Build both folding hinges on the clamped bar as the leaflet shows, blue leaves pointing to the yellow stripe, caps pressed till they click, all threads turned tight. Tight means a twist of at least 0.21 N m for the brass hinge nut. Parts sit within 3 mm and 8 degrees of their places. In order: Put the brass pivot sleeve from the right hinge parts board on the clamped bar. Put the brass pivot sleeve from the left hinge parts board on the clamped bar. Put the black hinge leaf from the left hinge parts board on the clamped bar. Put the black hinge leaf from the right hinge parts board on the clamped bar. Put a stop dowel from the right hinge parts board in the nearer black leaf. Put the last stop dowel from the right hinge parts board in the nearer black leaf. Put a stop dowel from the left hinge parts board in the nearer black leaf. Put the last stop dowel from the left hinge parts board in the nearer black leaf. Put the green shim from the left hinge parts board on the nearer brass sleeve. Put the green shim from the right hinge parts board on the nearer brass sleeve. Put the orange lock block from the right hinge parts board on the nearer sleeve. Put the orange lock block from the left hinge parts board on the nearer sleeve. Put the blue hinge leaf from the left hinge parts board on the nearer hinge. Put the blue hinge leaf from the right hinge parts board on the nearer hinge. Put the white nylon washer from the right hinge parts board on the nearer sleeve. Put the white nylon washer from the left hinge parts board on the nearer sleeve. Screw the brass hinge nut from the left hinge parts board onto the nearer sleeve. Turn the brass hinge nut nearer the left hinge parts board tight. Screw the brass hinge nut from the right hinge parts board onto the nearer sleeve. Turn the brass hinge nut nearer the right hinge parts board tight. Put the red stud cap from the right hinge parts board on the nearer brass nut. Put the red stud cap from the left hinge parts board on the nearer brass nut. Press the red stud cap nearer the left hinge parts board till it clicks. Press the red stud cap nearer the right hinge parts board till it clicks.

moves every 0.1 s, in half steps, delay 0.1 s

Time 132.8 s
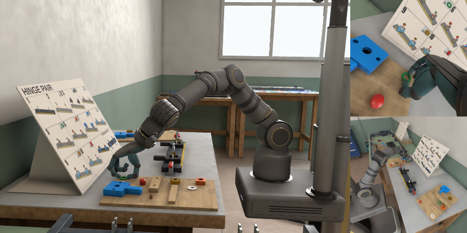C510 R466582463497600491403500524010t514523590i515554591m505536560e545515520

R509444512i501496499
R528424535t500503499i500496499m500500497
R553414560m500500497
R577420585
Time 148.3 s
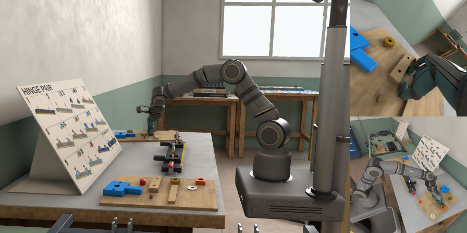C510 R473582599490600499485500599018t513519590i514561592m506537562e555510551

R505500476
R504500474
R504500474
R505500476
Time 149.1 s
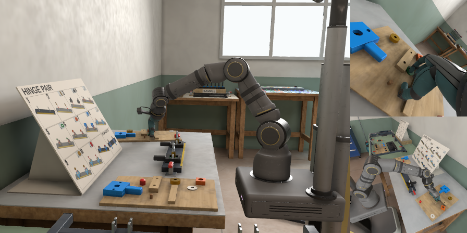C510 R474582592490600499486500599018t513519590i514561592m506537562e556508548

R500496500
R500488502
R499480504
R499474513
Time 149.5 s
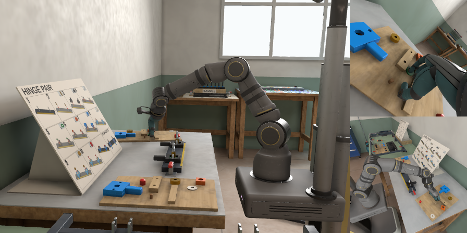C510 R474581592490600499485500599018t513519590i514561592m506537562e557508548

R497472523
R497478531
R497486533
R497494523
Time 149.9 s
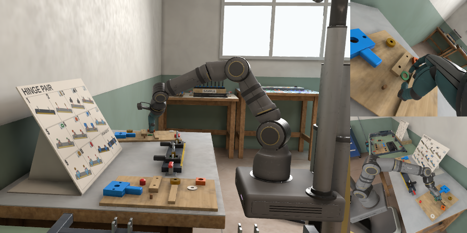C510 R474577595490600498486500599018t513519590i514561592m506537562e557507549

hold
R499498504
hold
hold
R498514500500504500500
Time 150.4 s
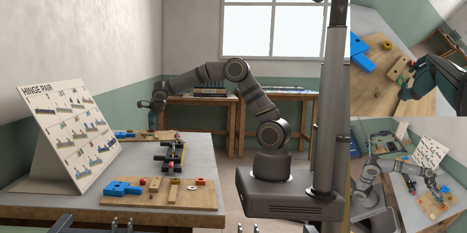C510 R474576598490600498485500599018t513519590i514561592m506537562e557508550

R498528500500508500500
R498534500
R498530500
R500518500
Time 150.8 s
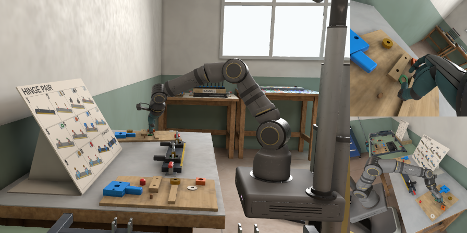C510 R474580598490600499489500599018t513519590i514561592m506537562e555509550

hold
hold
hold
Rt501505500i500495500
hold
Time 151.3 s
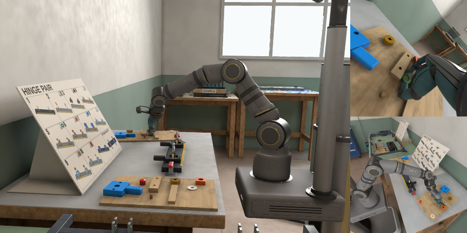C510 R474582598490600499489500599018t513519590i514561592m506537562e554510550

Ri501495500
Ri501495500
Ri500495500
Rt500498499i500498499
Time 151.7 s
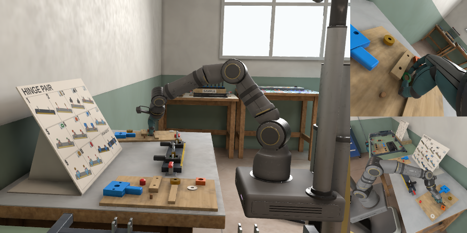C510 R474582598490600499489500599011t514523590i515556592m506537562e554510550

Rt500501499i500498498m500500498
Rm500500497
R498496500t500505499i500497499
R500490500m500500497
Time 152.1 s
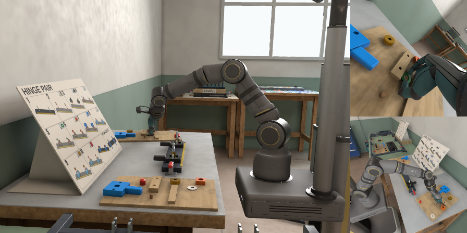C510 R474582598490600499489500599011t514522590i515554591m506537560e554510550

R502476498500496500500m500500497
R505456493500490500500i501496499
R515436474500480500500m500500497
R529422446500470500500
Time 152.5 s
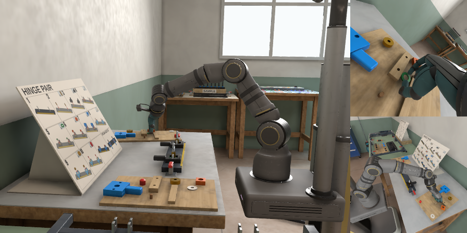C510 R474579597490600499487500599010t514523590i515554591m506537557e556509550

R547422417500462500500
R560434396500458500500
R568452384500458500500
R570466377498458500500
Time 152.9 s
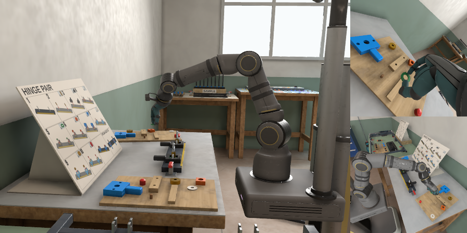C510 R480567586490600497468500595009t514523590i515554592m506537555e569501542

R570476375498458498500
R571482373498456498500
R567490380500458498500
R561496390500462498500e590508445
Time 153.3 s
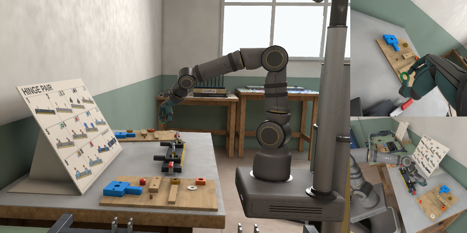C510 R492562565491599495446500584009t514523590i515554592m506537555e586497530

R549504411500470498500
R538510432498476498500
R524514453498484498500
R514514472498490498500
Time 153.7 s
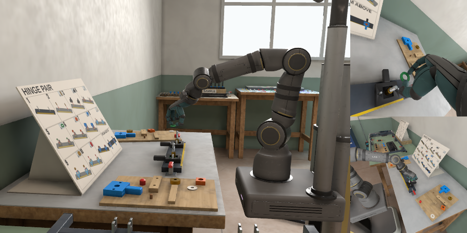C510 R501561549492600494431499573009t514523590i515554592m506537555e600498522

R506512488500494498500
R501506496
hold
Rt501504499i500495499
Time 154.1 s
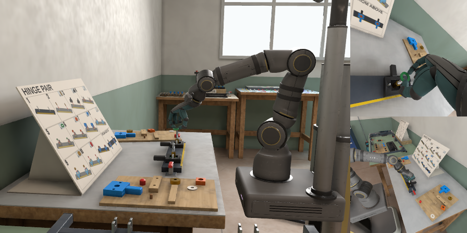C510 R503563545493600493428500569009t514523590i515554592m506537555e602499521

hold
hold
R500500502t501502499i501497499
R503502503m500500501
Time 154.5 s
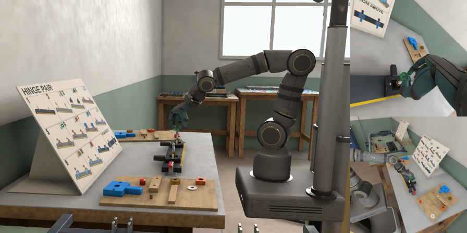C510 R503564545494600493428500569009t515523591i515553592m506537555e602499521

R505504505498500500500
R505508505m500500502
R503510503
R500514502
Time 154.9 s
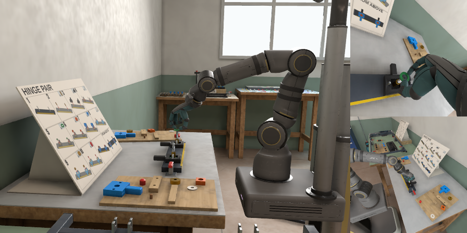C510 R504564546493599492428501569009t515523591i515553592m506537556e603499521

R498514502
R498516502
R498514502
R498514500
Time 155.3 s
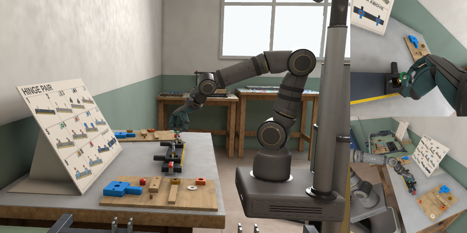C510 R504566546493599492428501569009t515523591i515553592m506537557e602499521

R498514500
R500516500
R500516500
R500516502
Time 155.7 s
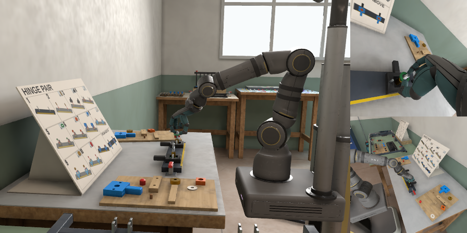C510 R504569546493599492428501569009t515523591i515553592m506537557e601499521

R498514502
R498514502
R498514500
R498516500
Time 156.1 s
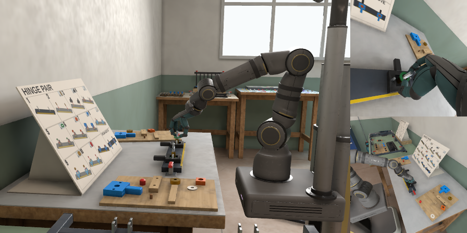C510 R504571546493599492428501569009t515523591i515553592m506537557e601499521

R498516500
R500516500
R500514500
R500514500
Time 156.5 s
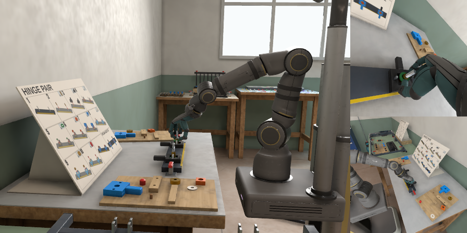C510 R504574546493599492428501569009t515523591i515553592m506537557e599498522

R498512500
hold
hold
hold
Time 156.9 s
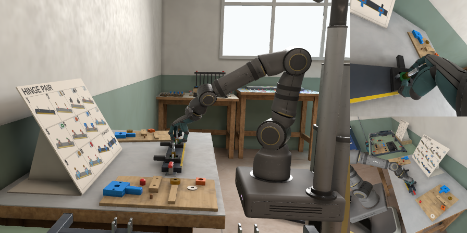C510 R504576546493599492428501569009t515523591i515553592m506537557e599498522

hold
R498502500t500501500i500498499
Rt500501500i500499500
Rt500499500i500501500
R498500502t500498500i500502500
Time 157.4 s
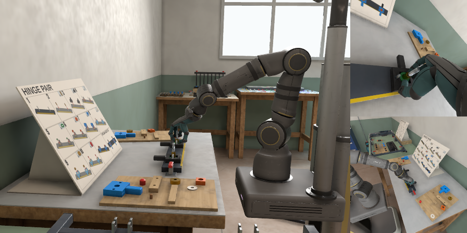C510 R504576546493599492428501569009t515523591i515554593m506537557e598498522

R500488502t500497500i500503500
R500470502t499493500i499508500m500500502
R500444500t499495500i499507499m500500504
R498426500m500500504
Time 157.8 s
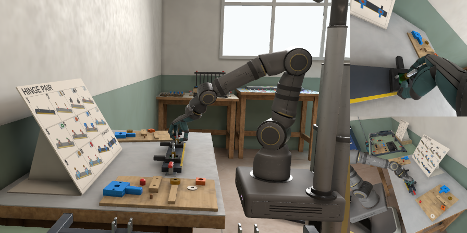C510 R504574546493599492428501569016t515519591i515559593m506537558e599498522

R498422500m500500503
R498432502m500500502
R498456502
R498478502
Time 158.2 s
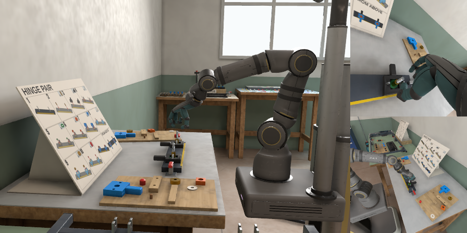C510 R504562546493599492428501569020t514517591i514562592m506537562e603499521

hold
hold
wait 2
Rt500499503i500503505m499500504
Rt500492510i501511511m499504519
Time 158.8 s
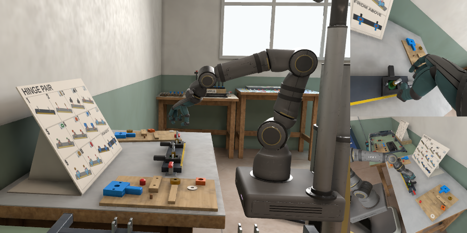C510 R504560546493599492428501569020t514517591i514562592m506537562e604499521

Rt500481513i502521512m498521536
Rt500477510i503523508m499541538
Rt500481504i505513503m500548525
Rt499489500i505506500m502534509
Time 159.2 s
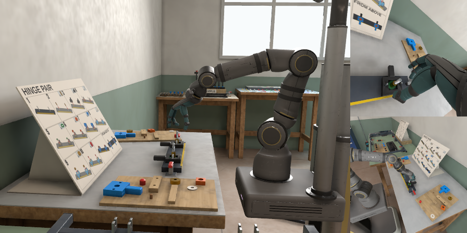C510 R504560546493599492428501569064t514497604i516585604m503562602e604499521

Rt499495499i503502500m502519501
hold
hold
R494492512t499502501i500495501m500497500
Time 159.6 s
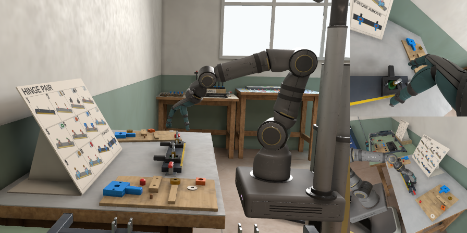C510 R504560546493599492428501569081t513490603i520589604m505589605e604499521

R488486527502502500500t499508501i500489501m500491500
R474482555502504500500t500512501i500488501m500489500
R461486581503506497500t500511501i500488500m500489500
R449492610503508497500t500509500i500491500m500489500
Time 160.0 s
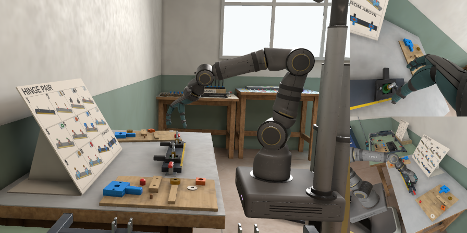C510 R501558551494600493429500570069t513497604i520578606m505580605e602499522

R440500631503508497500t500506499i500496500m500495500
R434506642503510497500t500503498i500497500m500495500
R433510647505510497500t500496500m500498500
R431514647505510497500t500502500i500496499m500495499
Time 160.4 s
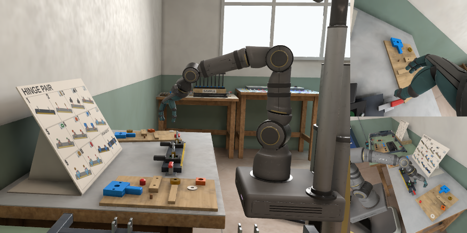C510 R492558572496600495432501573053t513506605i520571606m505572605e589497530

R432518649505510497500t500501500i500501500m500500499
R433526647505508497500t500506500i500499500m500499500
R435534644505508497500t500507499i500499500m500498500
R443544626505508497500t500502500i501500500m500500501
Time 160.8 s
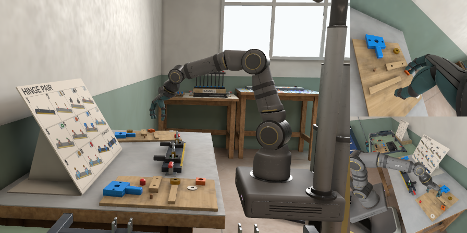C510 R481561596498600497436501577050t513507605i520570605m505570605e572500542

R452550605504508499500t500502500i500499500m500499500
R466554574504506499500t500498500i500501500m500502500
R478550546i500501500
R488540521502504500500
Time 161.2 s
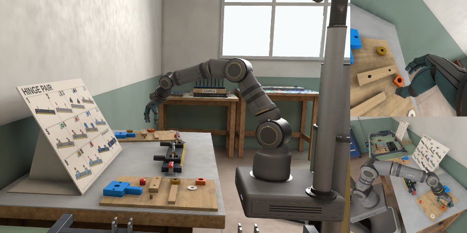C510 R474569613500600499439501579048t513509605i520569605m505570605e559508553

R494526510
R498514502
hold
hold
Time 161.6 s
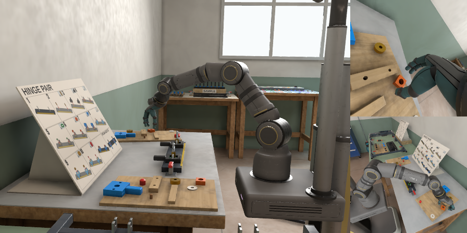C510 R473574615500600500440500580049t513508605i520570605m505571605e556511555

hold
R500510500t500503500i500497500m500497500
R502520502500502500500t500505500i500495500m500495500
R502526502t500505500i500495500
R502522502t500505500i500495500m500495500
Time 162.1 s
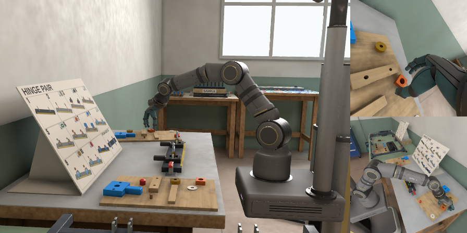C510 R473575615500600500440500580045t513510605i520568605m505568605e556511555

Rt500504500i500495500m500495500
Rt500504500i500495500m500495500
R500502500t500504500i500495500m500495500
Rt500504500i500495500m500495500
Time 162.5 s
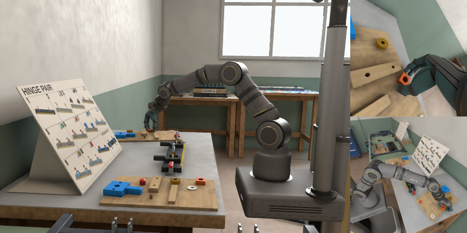C510 R473578615500600500441500581034t513515605i520562605m505562605e555511555

Rt500504500i500495500m500495500
Rt500504500i500495500m500495500
Rt500505500i500495500m500495500
Rt500502500i500495500m500495500
